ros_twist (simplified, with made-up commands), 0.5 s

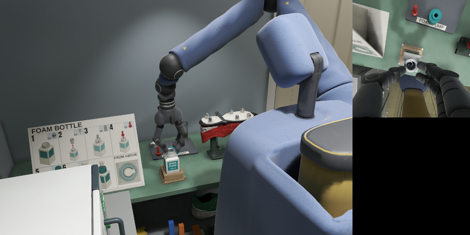R 595 159 151, 2 -3 -100, 7 -100 3, 24, tips 0 -24 177, 15 23 178, -15 22 178. Base. Camera -470 489 780, 86 -29 -41, -34 -94 -5

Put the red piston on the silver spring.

twist: {linear: {x: 0.114, y: 0.004, z: 0.042}, angular: {x: 0.05, y: 0.03, z: -0.04}}
gripper: {position: 0.025}
thumb: {thumb_x: 0.000, thumb_y: 0.000, thumb_z: 0.000}
index: {index_x: 0.000, index_y: 0.000, index_z: 0.000}
middle: {middle_x: 0.000, middle_y: 0.000, middle_z: 0.000}
cmd_vel: {linear: {x: 0.000, y: 0.000}, angular: {z: 0.000}}
